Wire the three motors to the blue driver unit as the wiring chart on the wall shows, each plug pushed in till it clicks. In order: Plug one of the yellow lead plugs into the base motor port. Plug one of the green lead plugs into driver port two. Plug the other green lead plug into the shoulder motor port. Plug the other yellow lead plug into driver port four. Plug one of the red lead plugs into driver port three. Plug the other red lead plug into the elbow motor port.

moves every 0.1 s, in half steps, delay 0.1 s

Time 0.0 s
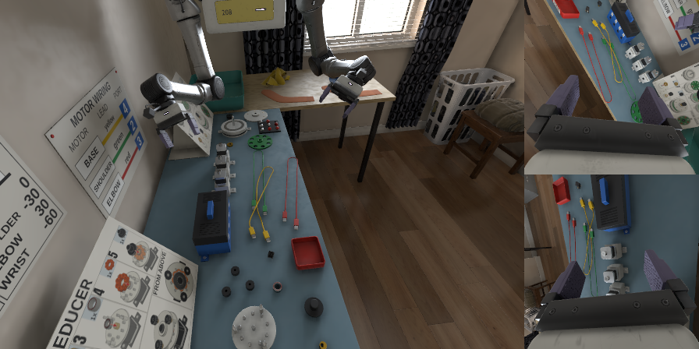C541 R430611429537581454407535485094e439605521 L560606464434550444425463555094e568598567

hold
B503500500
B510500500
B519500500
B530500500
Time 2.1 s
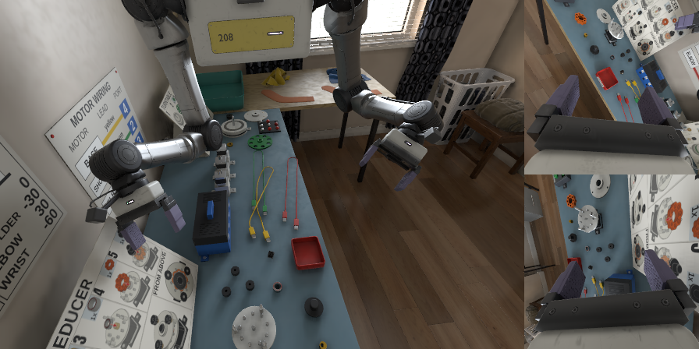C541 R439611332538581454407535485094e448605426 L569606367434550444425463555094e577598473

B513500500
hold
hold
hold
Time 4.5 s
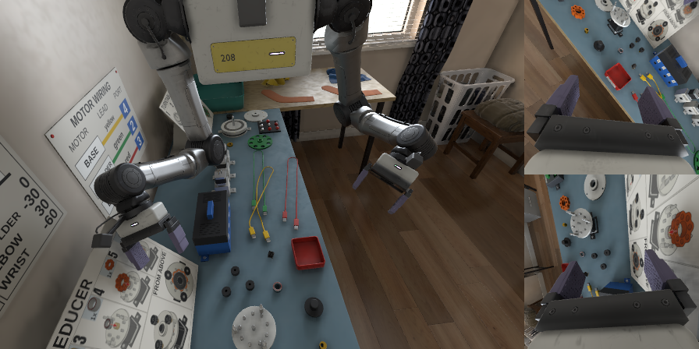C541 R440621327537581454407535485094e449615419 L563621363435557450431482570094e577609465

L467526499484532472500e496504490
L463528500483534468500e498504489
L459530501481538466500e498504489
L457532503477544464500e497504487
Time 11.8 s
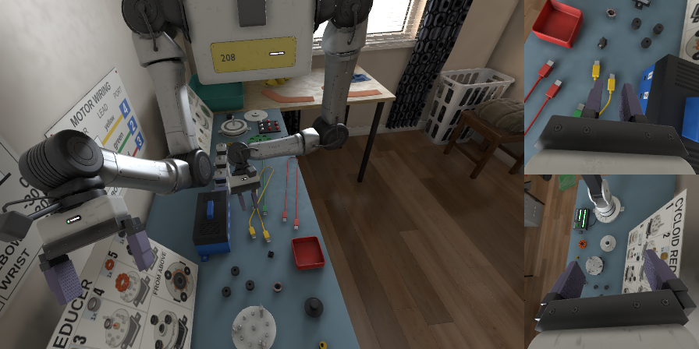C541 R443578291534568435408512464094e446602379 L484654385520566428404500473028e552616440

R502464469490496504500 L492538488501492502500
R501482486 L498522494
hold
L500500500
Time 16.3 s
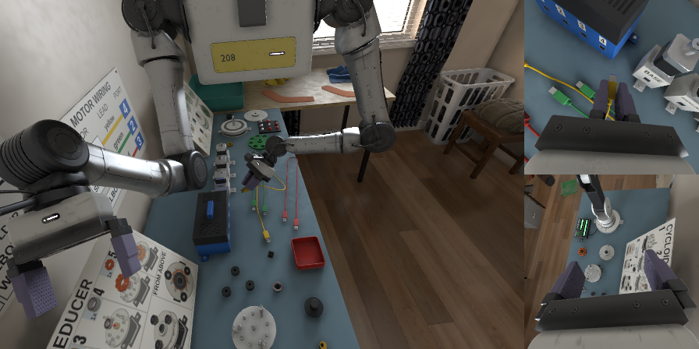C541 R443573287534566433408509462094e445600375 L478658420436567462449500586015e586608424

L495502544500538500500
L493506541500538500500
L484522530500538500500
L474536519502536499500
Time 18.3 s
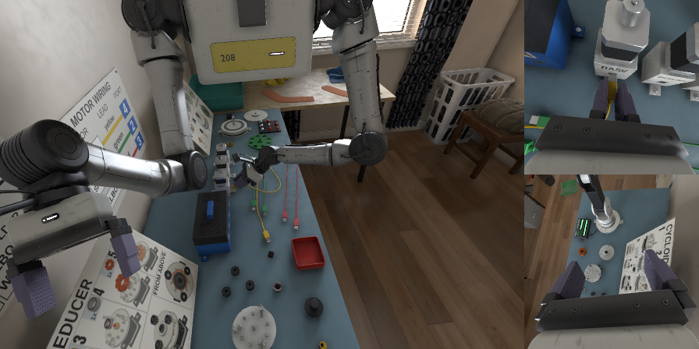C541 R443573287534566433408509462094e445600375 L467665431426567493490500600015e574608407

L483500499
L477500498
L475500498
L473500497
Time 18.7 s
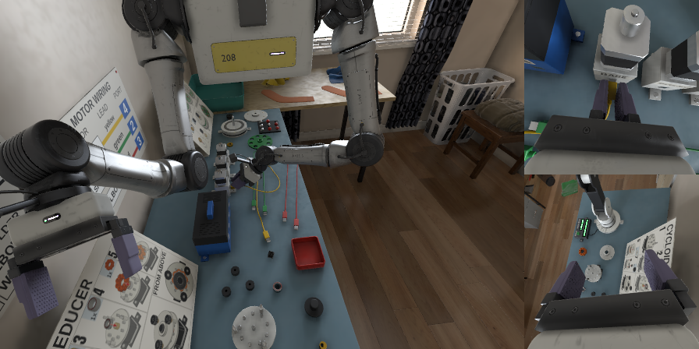C541 R444573287534566433408509462094e445600375 L465665430426567492490500600015e572609407

L469500498
L472500498
hold
L486498499
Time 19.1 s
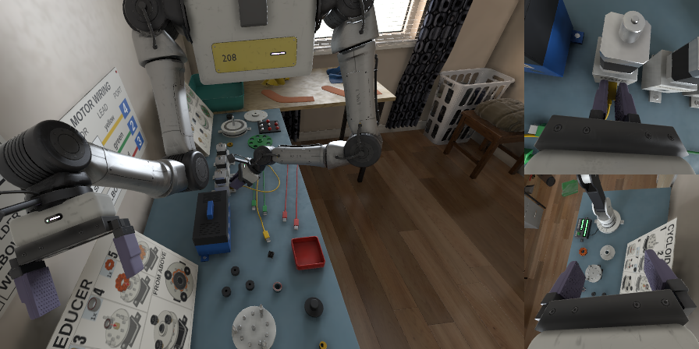C541 R444574287534566433408509462094e445600375 L464665430427568493490501600015e570609406

L494498500
L500498500
L506498500
hold
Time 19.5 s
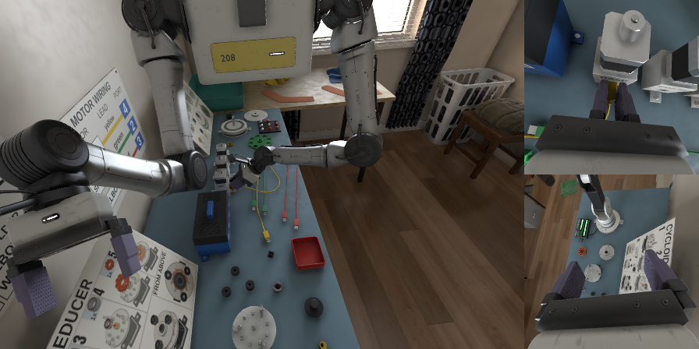C541 R443573287534566433408509462094e445600375 L464665430426567493490500600015e571609406

hold
hold
L507498502501500502513
hold
L506498500500500500500
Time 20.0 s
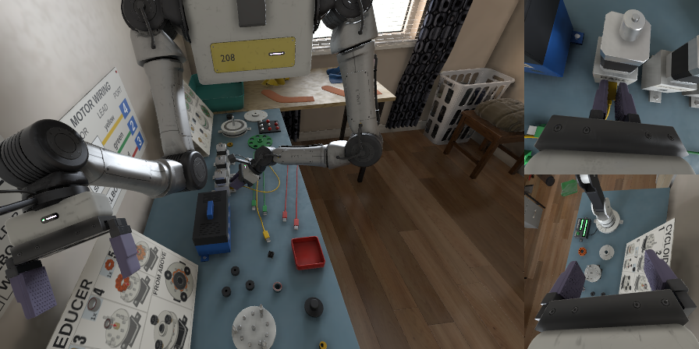C541 R443573287534566433408509462094e445600375 L464665430425566493491500600016e572609406

hold
hold
hold
L508490501500496500500
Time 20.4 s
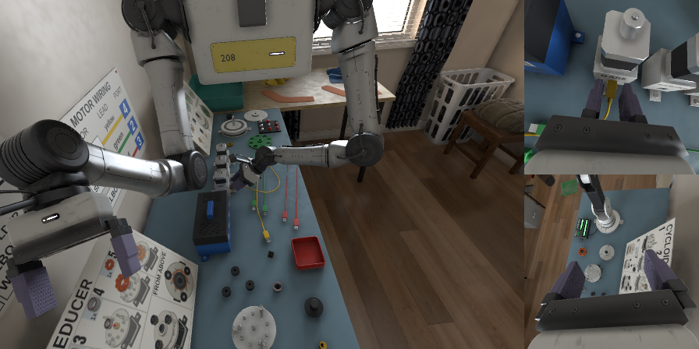C541 R443573287534566433408509462094e445600375 L465665430426566493491500600028e572608406

L523470502500488500500
L534456500500478500500
L536454496500468500500
L529466491500464503500
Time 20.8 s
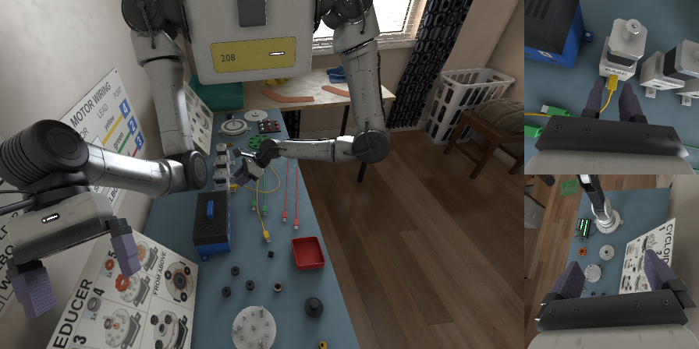C541 R443573287534566433408509462094e445600375 L470658430427567484479500598028e578608410

L518484487500462503500
L510498484498460501500
L508500482498460501500
L510500484497460503500
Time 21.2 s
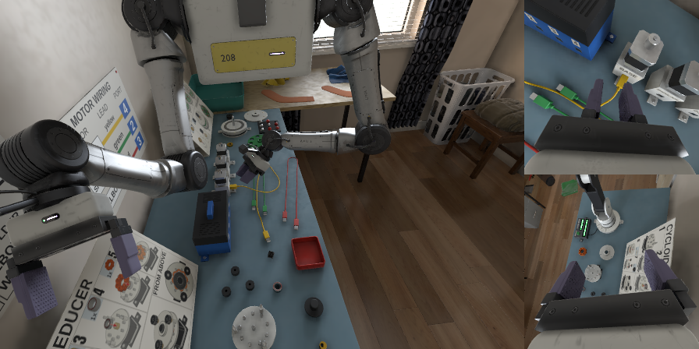C541 R443573287534566433408509462094e445600375 L474655427433566464453500588028e583610423

L513500484497460503500
L511500485498462501500
L510500484498462501500
L510500484497462503500
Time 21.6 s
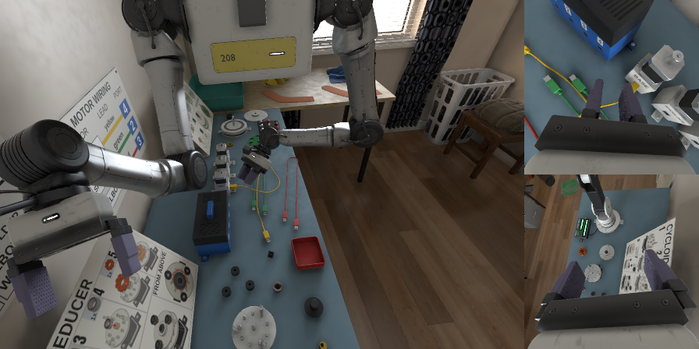C541 R443573287534566433408509462094e445600375 L476655423447564444427500569028e581612438

L511502485498460501500
L512502487498460501500e473506534
L511504485497462500500
L511504485497462500500
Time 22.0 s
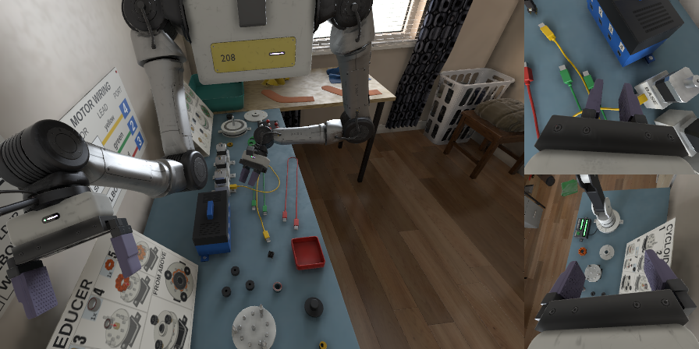C541 R443573287534566433408509462094e445600375 L478655420462563432412499548028e577612444

L512506487497460500500
L514506488498460501500
L512508487498462501500
L512510487497462500500
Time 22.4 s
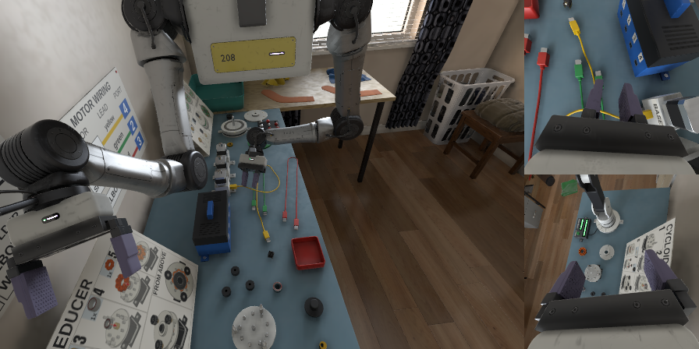C541 R443573287534566433408509462094e445600375 L482657417486561422402500518028e569614452

L514510488497462500500
L511508491497468500500
L509506492499476498500
L506504495499484498500
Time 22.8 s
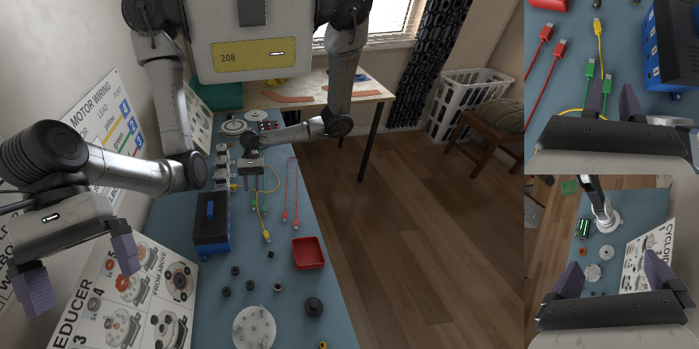C541 R443573287534566433408509462094e445600375 L484659415505560420400500494028e562614457

L502502499
hold
hold
hold
L499510493500506500492
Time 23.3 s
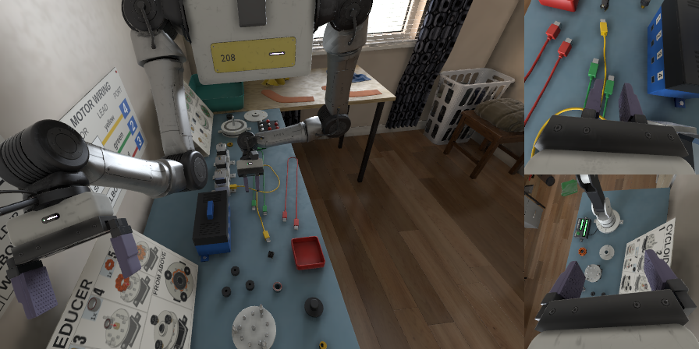C541 R443573287534566433408509462094e445600375 L484659415507560420400500491028e560614457

L501520486500510500500
L503530482500510500500
L503534485
L501532489
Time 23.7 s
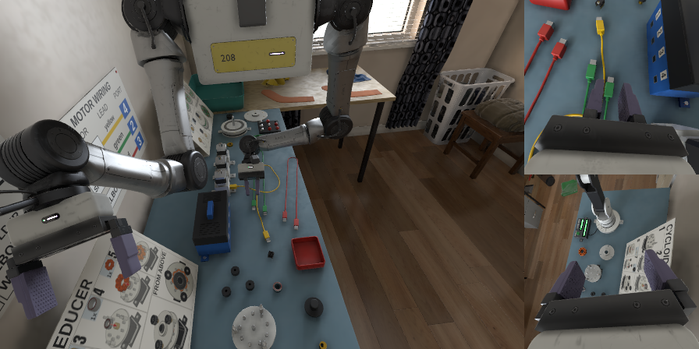C541 R443573287534566433408509462094e445600375 L484663412503560420400500496021e562614454

L499524493501502502500
L499514496
L502506499
hold
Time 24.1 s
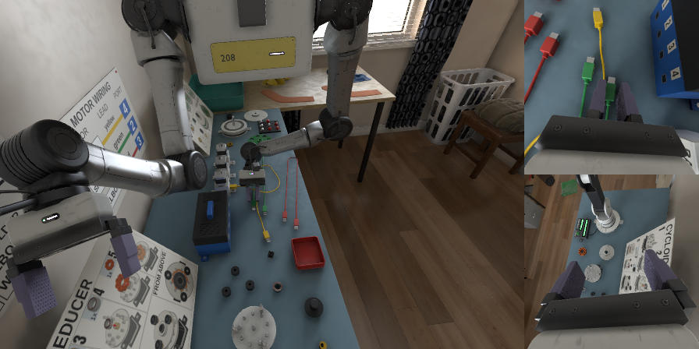C541 R443573287534566433408509462094e445600375 L484668410502560420400500498020e561615453

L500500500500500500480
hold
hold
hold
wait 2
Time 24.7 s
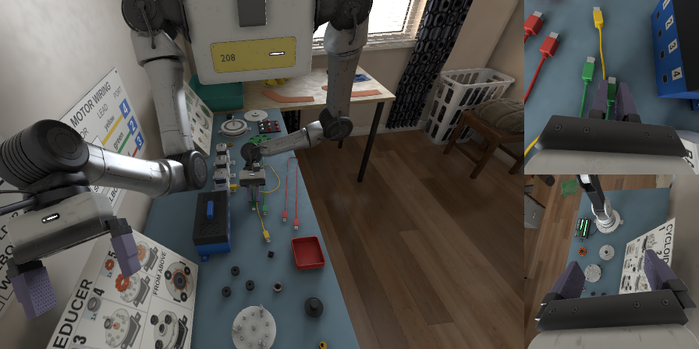C541 R443573287534566433408509462094e445600375 L484668410502560420400500498015e561615453

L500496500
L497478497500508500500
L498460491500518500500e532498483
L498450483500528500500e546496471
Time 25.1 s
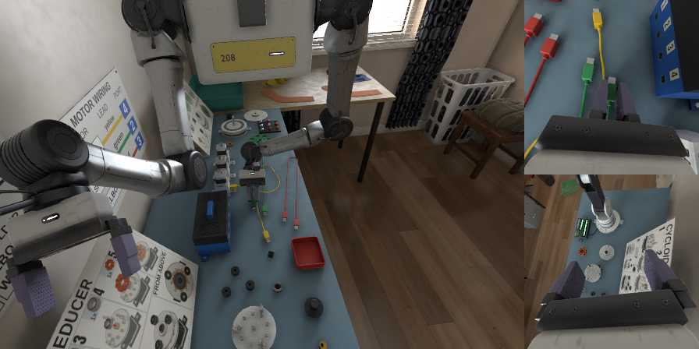C541 R443573287534566433408509462094e445600375 L484665410498560420400500502015e564614451

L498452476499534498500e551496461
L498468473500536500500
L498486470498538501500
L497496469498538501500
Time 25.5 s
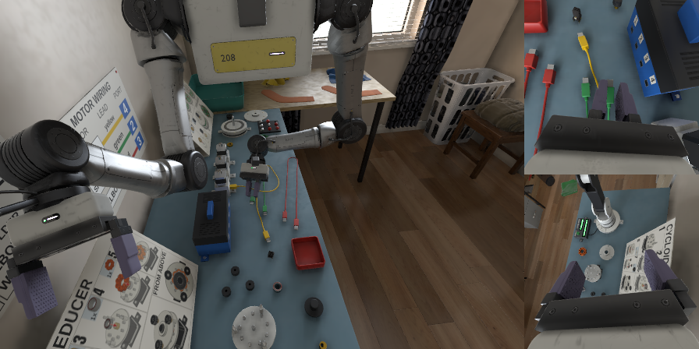C541 R443574287534566433408509462094e445600375 L483657406482560422403500523014e572614445

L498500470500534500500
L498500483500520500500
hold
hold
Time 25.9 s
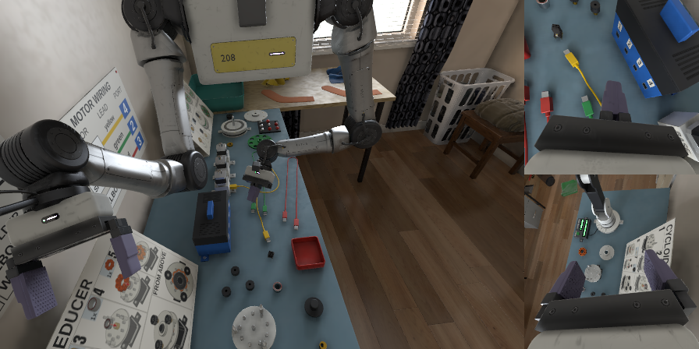C541 R443573287534566433408509462094e445600375 L483657400464560428410500544000e579612435

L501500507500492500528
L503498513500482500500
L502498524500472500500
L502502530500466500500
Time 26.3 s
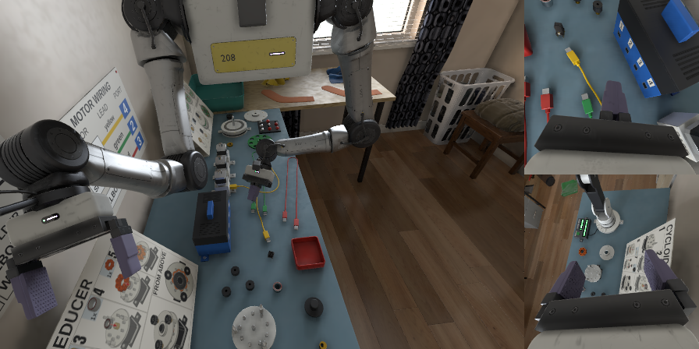C541 R443573287534566433408509462094e445600375 L484656402470560425407500537000e576613440

L502506533500464500500
L504510529500464500500
L502512524500472500500
L502512517500480500500
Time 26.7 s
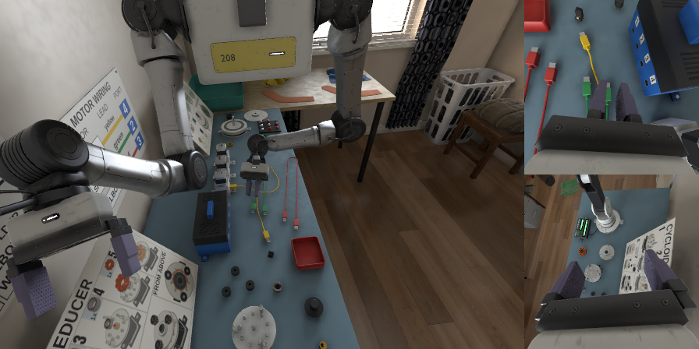C541 R443573287534566433408509462094e445600375 L484658408490560420401500512027e568614450

L502506509
L501502502500496500500
hold
hold
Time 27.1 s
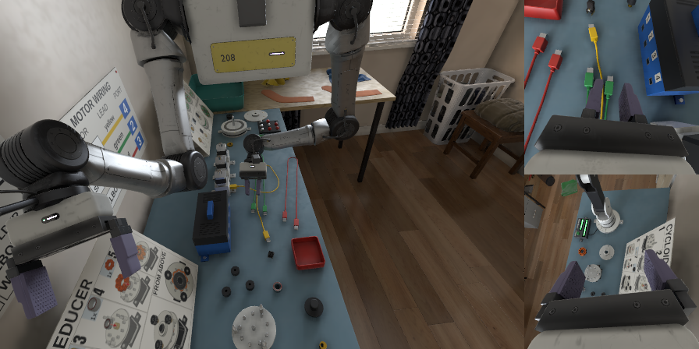C541 R443573287534566433408509462094e445600375 L484659410496560420400500505028e566614452

hold
hold
hold
L500500497
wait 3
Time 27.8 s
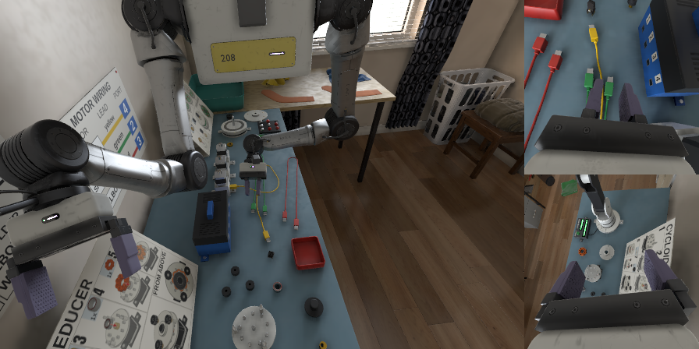C541 R443573287534566433408509462094e445600375 L484659410496560420400500505028e566614452

L499520493500500500492
L498540483
L499546480
L498538486
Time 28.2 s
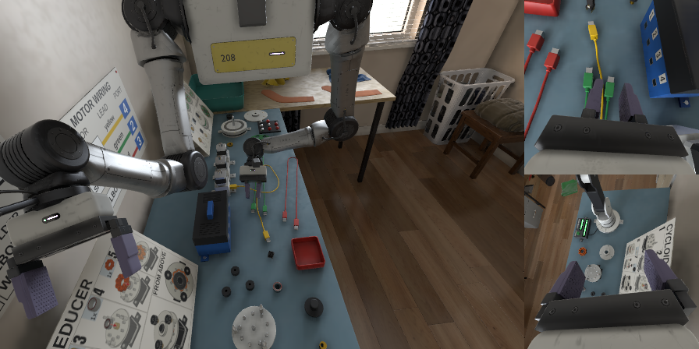C541 R443573287534566433408509462094e445600375 L484663408496560420400500505028e565614451

L500522494
hold
L500502500
L500502500502500499480
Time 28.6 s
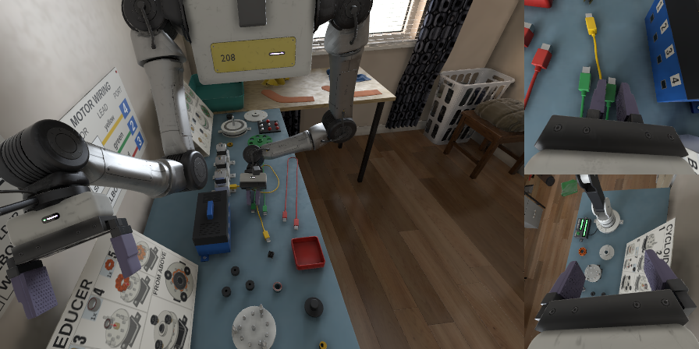C541 R443573287534566433408509462094e445600375 L484668406496559420400500505020e563615449

hold
hold
hold
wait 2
L496480498498508501500
